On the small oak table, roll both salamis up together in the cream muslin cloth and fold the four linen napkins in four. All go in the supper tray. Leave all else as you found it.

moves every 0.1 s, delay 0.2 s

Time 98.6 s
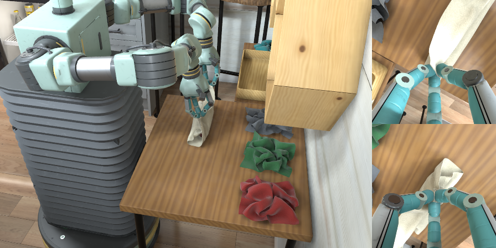C538 R509687500521598496405521522001t500492644i508504643m493505643e479607438 L519685543513598485433498426000t500512648i505498648m495498649e501633621

R480509503499499495500 L479509503500500495500
R482510503499499495500 L481510503500500495500
R484510502499500495500 L484510502500500495500
R486512502499500495500 L485512502500500495500
R487513502499500495500 L486513501500500496500
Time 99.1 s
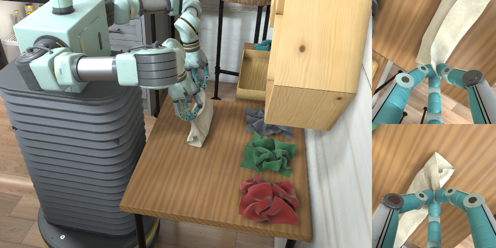C538 R502691501528596494406528520001t500492644i508504643m493505643e480608440 L511689545520597485433502425000t500512648i505498648m495498649e499636623

R487515502499500495500 L487515501500499496500
R488516501499500495500 L488516501501500496500
R490516501499500496500 L490517501501500496500
R491516501499500496500 L491517501500500497500
R493515501500500496500 L493515501500500497500
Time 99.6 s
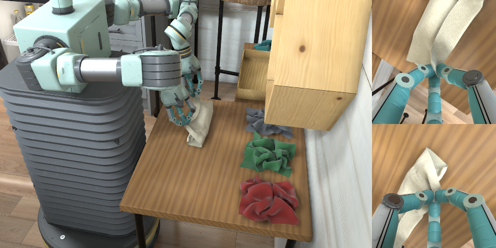C538 R497697502534594492408535520001t500492644i508504643m493505643e482612443 L507695546527595485434507425000t500512648i505498648m495498649e498640624

R494514500500500497500 L495514501
R496512499500500497500 L496512500500500498500
R498511499 L498511499500500498500
R499510499499500498500 L498510499
R499509500499500498500 L499509499
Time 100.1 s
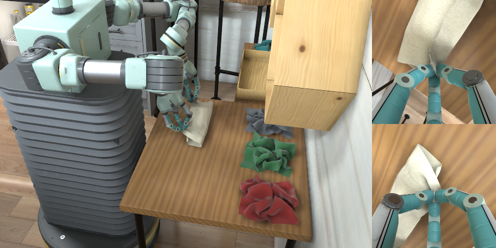C538 R495702503538592492410539520001t500492644i508504643m493505643e483616446 L505701547530594485434509425000t500512648i505498648m495498649e497644624

R500507500 L500508499500500499500
R500507499500500498500 L500507499
R500506499 L500506499
R500505499 L500505499500500499500
R499503500500500499500 L500503499
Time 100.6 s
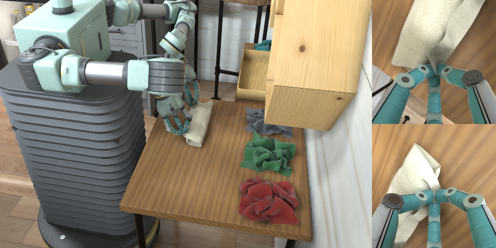C538 R496707503541591491411542519001t500492644i508504643m493505643e484619448 L505706546531594485434510425000t500512648i505498648m495498649e497647624

hold
R499500499
R499499499 L499499500
hold
hold
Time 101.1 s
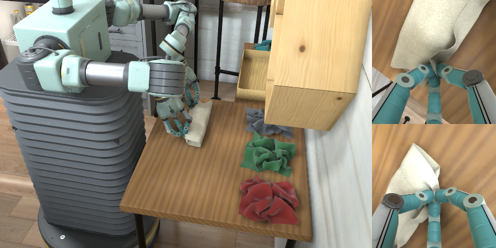C538 R496708503541591491412542519001t500492644i508504643m493505643e484621448 L505707546532594485434510425000t500512648i505498648m495498649e496648624

R497499500500500501500 L497500500500500501500t500478487i471515477m529516477
R496499500t500514492i482490488m518489488 L495501500t500485492i483509487m517509487
R495499500501500502500t500513493i484491489m516490489 L494501501500500502500t500497498i500499496m500499496
R494499500501500503500t500512494i485491490m515491490 L494501501500500502500t500498499i503497498m497498498
R494499500501500503500t500508496i489494494m511493494 L494500501500500503500t500505499i509494498m491495498
R494499501501500504500t500498500i500501500m499500500 L494500500500500503500t500502500i506496499m494497499
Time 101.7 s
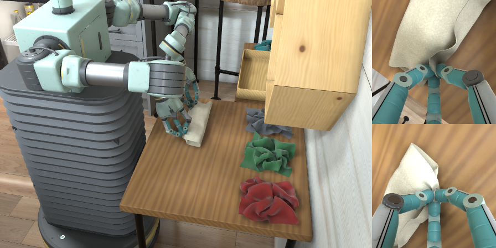C538 R495708503540591491411541519001t500492644i508504643m493505643e484621448 L504708547530594485434509425001t500511647i506497647m494496648e496648624

R495500501t500491502i507504503m492504503 L495500500501500503500t500508500i509495500m491495500
R495500500501500504500t500490502i508505503m491505503 L495500500501500503500t500504500i504498501m496498501
R496499500501500504500t500488502i511507503m489506503 L495499500501500503500t500506500i505497501m495497501
R496499500501500504500t500494501i506504501m494503501 L495499500501500504500t500504500
R496499500501500504500t500495500i505503500m495503500e499498495 L496499500501500504500t500505500i505497500m495497500
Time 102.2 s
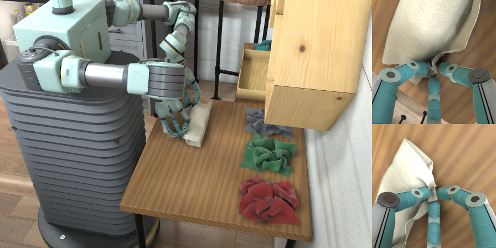C538 R493709503535593492409536520016t500483646i514508646m486508646e484622447 L502709547526595485434507425019t500517647i515491646m485491647e496649625

R496499500501500504500t500497500i504502500m496502500 L497499500501500504500i503498500m497498500
R496498500501500504500t500496500i504502500m496503500 L496498500t500505500i505497500m495497500
R496498500501500504500t500496500i504502500m496502500 L496498500500500504500i503498500
R497497499501500504500t500496500i503502500m496502500 L496496500501498504500t500505500i505497500m495497500
R497495498501500505500t500496500i504502500m496502500 L497495500501496505500i503498500m497498500
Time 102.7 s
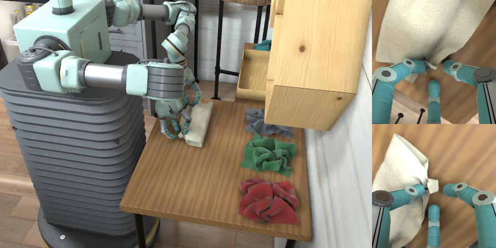C538 R492709503530595493407531520032t500476646i521512646m480512646e484621446 L501709548522597486434504425029t500523647i520489647m481489647e496648625

R497493497501500505500t500497500m497502500 L497493500501493506500t500505500i505497500m495497500
R496491496501500505500t500496500i504502500m496502500 L498491499501490507500i503498500m497498500
R496489496501500505500i503502500m497502500 L498489499501488507500t500505500i505497500m495497500
R497488495501500506500t500496500i504502500m497502500 L498488499501486506500i503498500m497498500
R497487494502500505500 L498487500501486506500t500505500i505497500m495498500
